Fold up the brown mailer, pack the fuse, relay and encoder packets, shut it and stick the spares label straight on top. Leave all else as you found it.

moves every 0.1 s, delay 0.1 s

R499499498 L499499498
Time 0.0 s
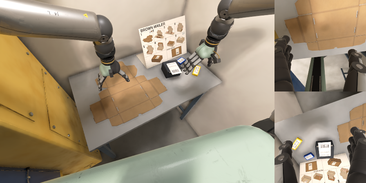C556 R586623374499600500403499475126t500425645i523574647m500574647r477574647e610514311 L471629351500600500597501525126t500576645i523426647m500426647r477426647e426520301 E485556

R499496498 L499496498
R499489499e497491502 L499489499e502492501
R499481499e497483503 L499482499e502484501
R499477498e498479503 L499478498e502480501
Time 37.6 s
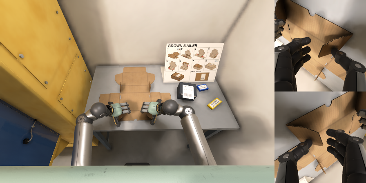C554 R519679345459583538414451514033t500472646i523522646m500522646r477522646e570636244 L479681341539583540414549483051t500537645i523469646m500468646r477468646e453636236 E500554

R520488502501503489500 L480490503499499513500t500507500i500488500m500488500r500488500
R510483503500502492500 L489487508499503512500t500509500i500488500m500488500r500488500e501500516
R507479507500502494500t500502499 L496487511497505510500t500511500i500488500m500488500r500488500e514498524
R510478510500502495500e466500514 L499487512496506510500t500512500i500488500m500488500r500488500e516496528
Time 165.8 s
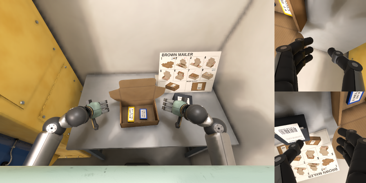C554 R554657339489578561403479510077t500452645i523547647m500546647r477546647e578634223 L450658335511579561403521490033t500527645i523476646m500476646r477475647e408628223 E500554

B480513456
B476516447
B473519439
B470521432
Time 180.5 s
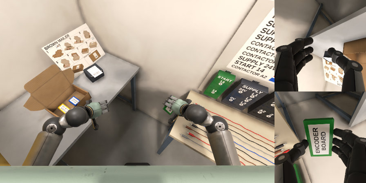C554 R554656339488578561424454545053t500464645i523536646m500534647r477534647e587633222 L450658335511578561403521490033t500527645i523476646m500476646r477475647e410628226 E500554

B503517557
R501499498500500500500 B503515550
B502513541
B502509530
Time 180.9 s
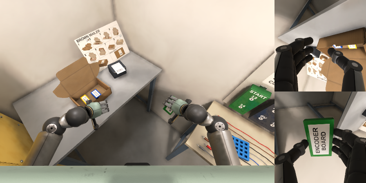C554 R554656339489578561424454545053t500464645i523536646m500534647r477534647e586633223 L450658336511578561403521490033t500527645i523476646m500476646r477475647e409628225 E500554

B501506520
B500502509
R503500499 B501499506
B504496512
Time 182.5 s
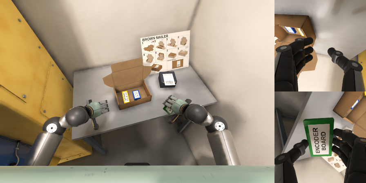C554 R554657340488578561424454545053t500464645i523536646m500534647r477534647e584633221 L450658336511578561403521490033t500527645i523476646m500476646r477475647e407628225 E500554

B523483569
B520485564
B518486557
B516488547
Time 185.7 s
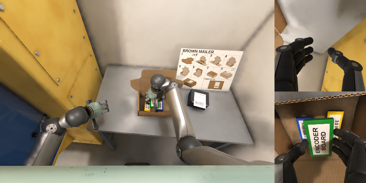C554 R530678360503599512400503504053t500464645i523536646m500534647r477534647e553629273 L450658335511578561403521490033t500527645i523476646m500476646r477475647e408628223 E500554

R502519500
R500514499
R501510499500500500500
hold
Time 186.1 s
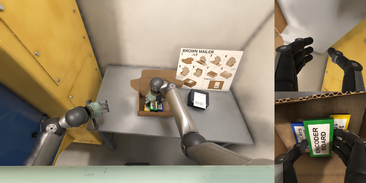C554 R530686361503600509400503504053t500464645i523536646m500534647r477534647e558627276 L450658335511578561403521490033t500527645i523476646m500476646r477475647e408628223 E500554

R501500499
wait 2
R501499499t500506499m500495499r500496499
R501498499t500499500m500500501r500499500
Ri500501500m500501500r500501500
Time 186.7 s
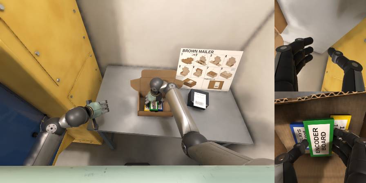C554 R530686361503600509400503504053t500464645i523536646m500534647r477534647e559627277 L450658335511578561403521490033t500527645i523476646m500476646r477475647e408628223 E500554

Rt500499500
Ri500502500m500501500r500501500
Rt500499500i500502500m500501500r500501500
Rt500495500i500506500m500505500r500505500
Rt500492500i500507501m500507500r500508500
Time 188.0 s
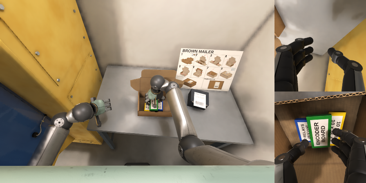C554 R530677361503599514400503504049t500466645i523533647m500532647r477532647e555628274 L453660340506581558401514491033t500527645i523476646m500476646r477475647e410630230 E500554

R501471498506500499500t500508498i500496499m500496499r500496499 L515501514499505510500
R504477501508496497500t500502500i500498500m500498500r500498500 L516500514500507510500
R508484504510493495500t500505500i500495500m500495500r500495500 L516499514501509510500
R513489505511490493500i500496500 L517497514502511510500
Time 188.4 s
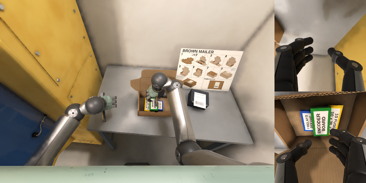C554 R532666361505597526400505500038t500471644i523529646m500527647r477527646e552630270 L459661347499582557400499500033t500527645i523476646m500476646r477475647e408628245 E500554

R515493505511488492500t500503500i500499500m500498500r500498500 L517497514503512510500
R517496505510486492500t500512497i500494499m500494499r500494499 L517497514503513509500
R519497505509485492500t500501500i500499500m500499500r500499500 L516497513503514508500
R521497503508486491500i500498500 L516497512504516507500
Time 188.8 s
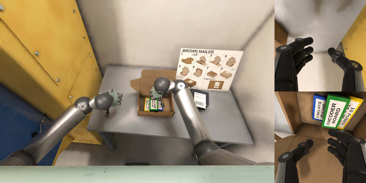C554 R538663364510590542403519483028t500477644i523525646m500523646r477523646e569630270 L466660354498580560403484518033t500527645i523476646m500476646r477475647e402622259 E500554

R522498501506486489500m500502500r500502500 L515496513504517507500
R523499500504486488500t500497501 L514496513503518506500
R526499499504487487500 L515497512503520505500
R527498498503488488500 L514497512503521505500
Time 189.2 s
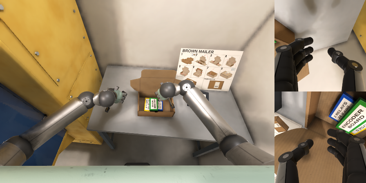C554 R547663365516583553414538466032t500475645i523524646m500524646r477524646e593622273 L473659360507577564413473542033t500527645i523476646m500476646r477475647e398616270 E500554

R528498497502488488500 L513495512503522505500
R527498496501488489500 L512495511501522504500
R528498496499488490500 L511495511500521504500
R528498497498487492500 L510495511499520504500
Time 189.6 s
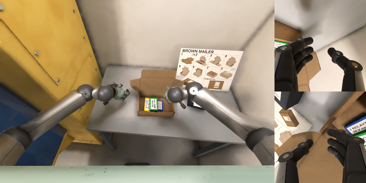C554 R559662364520579559429553453032t500474645i523524646m500524646r477524646e610610276 L478657366522576561434466566033t500527645i523476646m500476646r477475647e396611276 E500554

R527498498497487494500 L510494511498519504500
R525497499496487496500 L509494510497518503500
R524496500496486497500 L507494510496516504500
R522495502495485499500 L505493510495514504500
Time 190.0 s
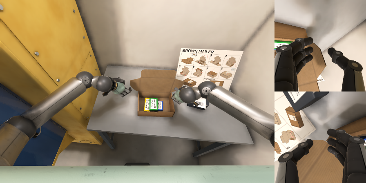C554 R570662364515580558445556438032t500474645i523524646m500524646r477524646e622599274 L483656370533579551457465583033t500527645i523476646m500476646r477475647e399607284 E500554

R520493505494485501500 L505493511493512504500
R517491508494486503500 L504493511492509504500
R513491509494487504500 L503493510492507504500
R509490510494488506500 L500496505
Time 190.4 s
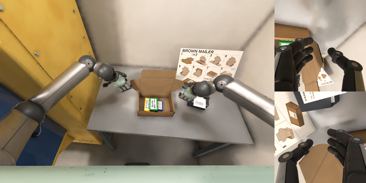C554 R578659367501585553460549423032t500474645i523524646m500524646r477524646e630590272 L485653375536586536474472592033t500527645i523476646m500476646r477475647e406600296 E500554

R508488511494489508500 L499498501
R505486512494490510500
R503486512493492511500 L499499498500500500500
R502489512493494512500
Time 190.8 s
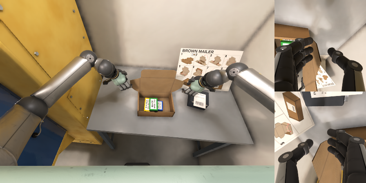C554 R581654372482588544468537413033t500474645i523524646m500524646r477524646e631586274 L485652376535587534476474593033t500527645i523476646m500476646r477475647e408598299 E500554

R502490511494496513500
R501494506497498508500
hold
hold
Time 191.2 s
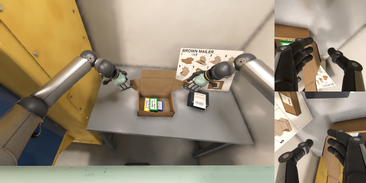C554 R582652375467587536468526409033t500474645i523524646m500524646r477524646e629584278 L485653376535587533476474594033t500527645i523476646m500476646r477475647e408598299 E500554

R499498498500500500500
hold
hold
hold
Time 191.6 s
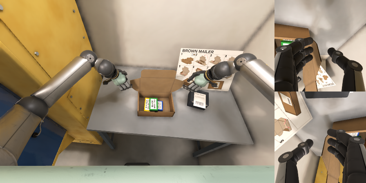C554 R582651375467587536468526409033t500474645i523524646m500524646r477524646e629584279 L485653376535587533476474594033t500527645i523476646m500476646r477475647e408598299 E500554

hold
L499498498
R498499498
hold
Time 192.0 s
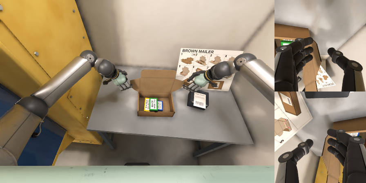C554 R582651375467587536468526409033t500474645i523524646m500524646r477524646e629584279 L485652376535587533476474594033t500527645i523476646m500476646r477475647e408598299 E500554

hold
R497498499t500501500i500501500 L501499499t500499500
R487498500t500504500i500497500m500497500r500497500 L510500499t500496500i500503500m500503500r500504500
R475499500t500505500i500496500m500495500r500496500 L519500499t500495500i500504500m500504500r500505500
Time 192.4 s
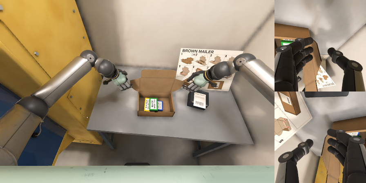C554 R581651375467587536468526409032t500475645i523524646m500524646r477524646e629584279 L486652376535587533476474593033t500526645i523476646m500476646r477475647e408598299 E500554

R469500500t500505500r500496500 L523501500t500495500i500504500m500504500r500505500
R471499500t500505500i500496500m500496500r500496500 L522500500t500495500i500504500m500504500r500505500
R482499500500499500500t500505500i500496500m500495500r500496500 L513500499500499500500t500495500i500504500m500504500r500505500
Rt500505500i500496500r500496500 L504499498t500495500i500504500m500504500r500505500
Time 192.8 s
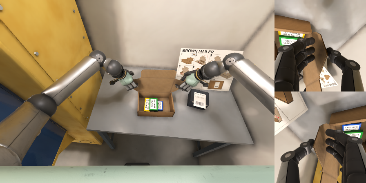C554 R569651376467587536469526409022t500480645i523520646m500519646r477520646e625587282 L496653376535587533476474594023t500521645i523480646m500481646r477481647e415598302 E500554

R499498498t500505500i500496500m500495500r500496500 Lt500495500i500504500m500504500r500505500
Rt500505500i500496500m500495500r500496500 Lt500495500i500504500m500504500r500505500
Rt500505500i500496500m500495500r500496500 L499499499t500495500i500504500m500504500r500505500
R499499499500501500500t500505500i500496500m500495500r500496500 L499499499500499500500t500495500i500504500m500504500r500505500
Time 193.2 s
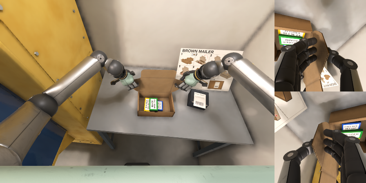C554 R568651376467587536469526408011t500485645i523515646m500514646r477515646e625587283 L496653376535588534475474593013t500516645i523485646m500485646r477487647e416599303 E500554

R499499497498506500500t500505500i500496500m500495500r500496500 L499499497498495500500t500495500i500504500m500504500r500505500
R498499494497511501500t500505500i500496500m500495500r500496500 L500499494497490499500t500499500i500504500m500504500r500503500
R497499492496512501500t500500499i500496500m500495500r500501500 L501500492496488499500i500504500m500504500r500500499
R497500492496513501500t500499500i500496501m500495500r500501500 L501500491495487498500i500504500m500504500r500500499
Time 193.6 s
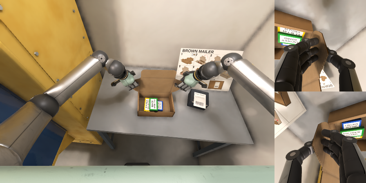C554 R568651374470588536459522412003t500489646i523511646m500509647r477513647e625587282 L496653375532588534465477591007t500513646i523489646m500489646r477489647e417599302 E500554

R496500493496513502500i500496500m500500499 L501500493496487498500t500500499i500504500m500505500
R495500493496512502500i500495500 L502500494496487498500i500505500m500505500
R495500494496512502500t500507497i500498499m500498499r500497499 L503500493496487498500t500497499i500502500m500501500
R495499494496513503500t500516493i500495497m500492498r500492497 L503500493496488498500t500488495i500503498m500503498r500506498
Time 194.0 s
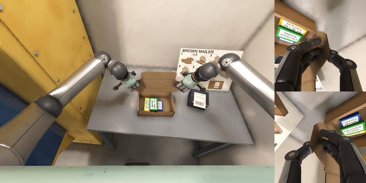C554 R567652372475590536442516420005t500485646i523507647m500507646r477515647e624589282 L497653372528590534447484584004t500516646i523493647m500494647r477488647e419601302 E500554

R494499494497513503500t500524487i500491495m500487495r500488495 L503500493496488497500t500479491i500506496m500506496r500510496e504495505
R493499494497513503500t500525486i500491495m500487494r500486494 L504499493496487497500t500473486i500509495m500510495r500514494e501491507
R493499494497513503500t500523488r500487495 L504499494497487497500t500477488m500510495e502490508
R493498495497513503500m500486494r500490497 L505499495497487497500m500512494r500512495e502491507
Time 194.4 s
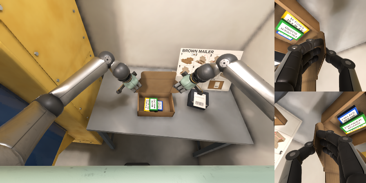C554 R566652370478591536427509432000t500490644i523501643m500506646r477511645e623590282 L498654370525591534432491573000t500510644i523498644m500494645r477491646e421600303 E500554

R492498495497513504500t500521489i500495498r500491497 L505499495497487496500i500506497e503492506
R491499496498513504500r500492497 L506499495497487496500e504496504
R491499496498512504500 L506499496497488496500t500480490i500507497r500510496e504496504
R491499497498512504500 L507499496498488495500e504495505
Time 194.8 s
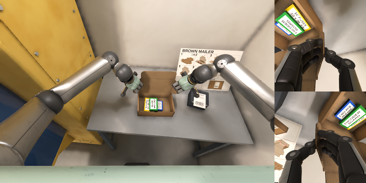C554 R564652368480591536415502448000t500490644i523502644m500505646r477509645e622592283 L500654368522591535419498558000t500510644i523497644m500495645r477492645e421597305 E500554

R490499498499512505500i500492496r500495497e497502503 L507499497498487495500e505498503
R490499498499512505500 L507499497498487495500
R490499498499513505500 L508499497498488495500i500509496r500507497
R490499498499513505500m500487493r500497499 L509499497499488495500
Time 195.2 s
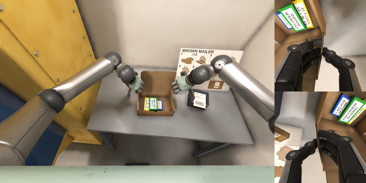C554 R562652367481591537406495465000t500490644i523503644m500505646r477508645e621592283 L502654367521591536409505541000t500510644i523496645m500495645r477494645e423596306 E500554

R489499498500512505500 L508499498499488495500i500511495r500505498
R489500499500511504500 L508500498499488495500
R489500500500512505500i500489495r500498500 L509500499499488495500i500512494
R489500499501511505500 L509500498501489495500
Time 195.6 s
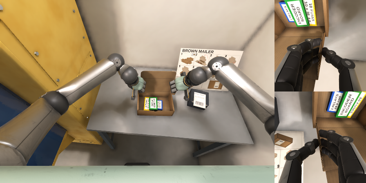C554 R559652367483590539402488485000t500490644i523505645m500505646r477507644e620595283 L505654367520590538403512522000t500510644i523495645m500495645r477495645e425599306 E500554

R491503493508506503500 L506503493508494496500i500514493r500503499
R494507486515501500500i500487493m500486493r500501500 L503506486515499498500
R495509481517499499500t500520489m500487493r500495497 L502508481518501499500t500481490i500516492r500501499
R494509481517498499500 L502509480517501499500
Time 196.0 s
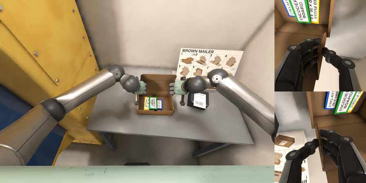C554 R557654364484583553401486492000t500490644i523505645m500505646r477506645e623598275 L506656364520583552402514515000t500510644i523494646m500495645r477496645e422604301 E500554

R494510483516498499500 L502509482515502499500
R495511484515498499500 L503510485514502500500
R496512485514498499500r500498499 L503511486514502500500
R497513486514497499500 L502512486514502500500i500516491
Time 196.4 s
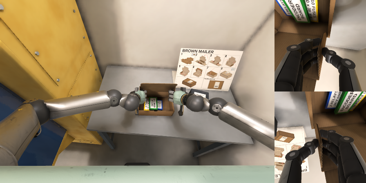C554 R557658358485570570401489489000t500489644i523506645m500504646r477504643e630598259 L507660358519570569402510517000t500511644i523494646m500495645r477496644e411601299 E500554

R497514487514497498500i500485492 L501513487514503500500r500506497e519469528
R498515487514498497500 L501514488514503501500e534477526
R498516487515498497500 L500515488515503502500e548486523
R498516488515498496500 L499515490515502502500e557496516
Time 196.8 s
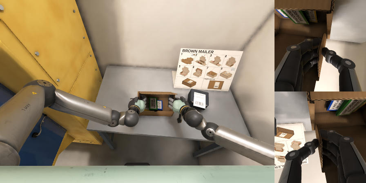C554 R557664354485554583401494486000t500490644i523506645m500504646r477505643e630602250 L506666353520554582402506520000t500510644i523494646m500495645r477497644e418588310 E500554

R498516490515498496500 L501515492514502502500t500481491i500517490m500511495r500504498e546520498
R497515492514498496500 L500514494514502502500e526545478
R497515492512498496500 L498512493514501502500e517547473
R496509495508499498500t500520491i500484491r500498500 L499506495509501502500
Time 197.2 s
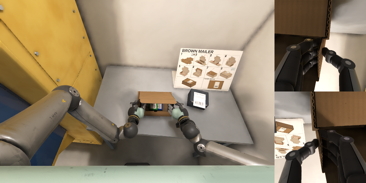C554 R557670352486536592401501484000t500490644i523506645m500504646r477505643e623610245 L505672351521536591403499522000t500510644i523494646m500495645r477496644e436595310 E500554

hold
R497502498
R497502498499499498500 L501499499
hold
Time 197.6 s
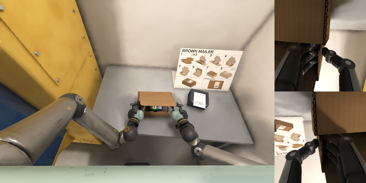C554 R557671351486531594401502485000t500490644i523506645m500504646r477505644e621613244 L505673350520532593403497522000t500511644i523494645m500496645r477496644e439602306 E500554

R497501498i500483490r500499499 Lt500482491i500517490m500510495r500505498
Rt500515493i500487493m500490495 Lt500486494i500513493m500508497r500504499
Rt500505498i500495498m500497499r500499500 Lt500495498i500505498m500503499r500501499
Rt500499500i500501500m500501500r500500501 Lt500501500i500499500m500499500r500499500
Rr500501500
Ri500501500m500501500 Li500499500m500499500r500499500
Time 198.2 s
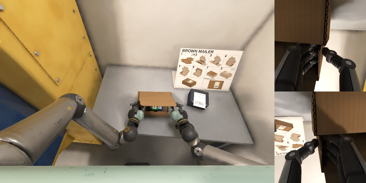C554 R557671351486532594401502484000t500488645i523507646m500505646r477505644e621613244 L506673350521532592403497523000t500512644i523493646m500495646r477496644e440602306 E500554

Rt500500499i500501500m500501500r500502500 Lt500500499i500499500m500499500r500498500
Rt500498499i500503500m500503500r500504500 Lt500502500i500497500m500497500r500496500
Rt500494499i500508500m500509500r500509501 Lt500506500i500492500m500491500r500492501
Rt500493500i500508501m500510501r500509502 Lt500507500i500492500m500490500r500491502
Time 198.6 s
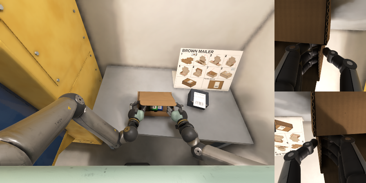C554 R557672351486532594401503484004t500485645i523508646m500507646r477507644e621613244 L506673350521532592403497523004t500515644i523491646m500493646r477493644e439602306 E500554

Rt500493500i500507501 Lt500507500i500493501m500492501r500492502
Rt500497501r500505502 Lt500505500m500495501
Rt500501500m500503500 Lt500501500r500497501
Lt500498500r500498501
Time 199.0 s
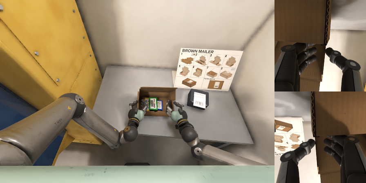C554 R557672351485532594401503484019t500479645i523516647m500516647r477516646e621613243 L506673350521532592403497523020t500522645i523484646m500484646r477485646e439602306 E500554

Rt500502500i500501500 Li500499500
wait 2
R500497494t500498500i500502500m500502500r500502500 L501499491499500499500t500502500i500497500m500497500r500497500e483518484
R501495487t500495500i500506500m500505500r500506500 L498496486500500499500t500506500i500494500m500493500r500493500e468532468
R501492479t500493500i500507500m500507500r500508500 L491493481t500509500i500491500m500490500r500490500e467533463
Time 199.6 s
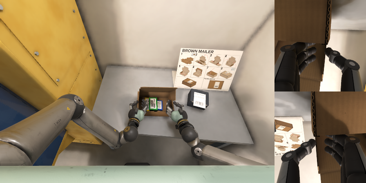C554 R557671350486532594401503484019t500481645i523517647m500518647r477517647e621612243 L507673349521533592403497523019t500519644i523483647m500483646r477483646e436605303 E500554

R502491475i500506500r500506500 L491490476t500511500i500489500m500488500r500488500e471531460
R503490472 L492490472501500500500t500512500i500488500m500488500r500488500e474530455
R503490472 L492491473501501502500t500510500i500490500m500491500r500491500e477523457
R500490477499499503500 L493496480498507507500i500494500e471509471
